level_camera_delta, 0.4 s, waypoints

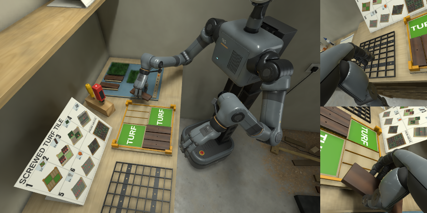R -115 767 737, 0 100 -1, -52 -1 -85, 43, tips 17 18 124, 26 77 124, 6 77 124, -13 42 56. L 149 633 317, 0 100 0, 93 0 38, 96, tips 17 13 122, 29 -106 123, 6 -107 125, -18 -107 121. Base. Camera 1726, 0 77 63, 100 0 0

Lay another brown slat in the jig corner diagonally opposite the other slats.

R492509451499458500485t501513498i499493499m500493498r500500501 L500500500 B500500500
